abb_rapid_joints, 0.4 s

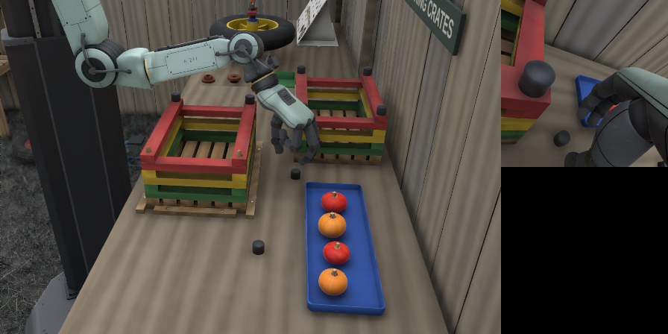R joints -60 7 97 -18 -73 30, 390 443 923, -1 -1 -100, 87 50 -1, 50, tips 20 21 148, 31 91 150, 9 90 150, -13 48 80. Torso joints 792. Base. Camera 1262 -60 1483, -78 35 -52, 41 91 0
MoveAbsJ [-59.6,6.8,97.4,-18.2,-72.6,30.1], vmax, fine, tool0;
g_MoveTo 50.2;
Set_thumb [19.6,21.2,148.5];
Set_index [30.9,90.6,150.1];
Set_middle [8.5,90.4,149.6];
Set_ring [-13.4,48.5,79.8];
Set_torso [792.0];
Set_base [0.0,0.0,0.0];

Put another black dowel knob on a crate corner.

MoveAbsJ [-59.4,7.2,93.4,-17.6,-68.2,29.8], vmax, fine, tool0;
g_MoveTo 50.7;
Set_thumb [19.4,21.2,148.4];
Set_middle [8.5,89.9,149.6];
Set_ring [-13.4,48.5,79.3];
